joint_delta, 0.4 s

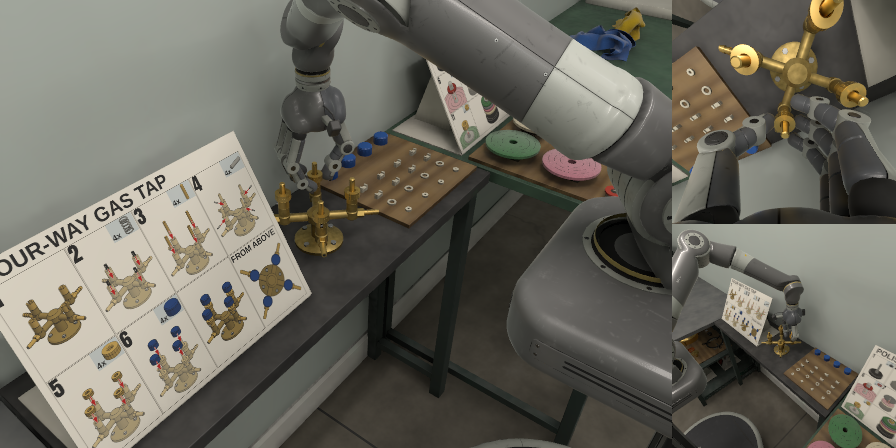R joints -34 55 -59 97 -106 -71 97, 632 -63 112, 0 0 -100, 52 85 0, 24, tips 0 -24 175, 30 17 176, 0 23 179, -30 17 176. Torso joints 755. Base. Camera 8 666 727, 49 -62 -61, -79 -62 0

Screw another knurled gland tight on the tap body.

R488517477499529482879485t500508497i500501500m500492498r500501500 B500500500
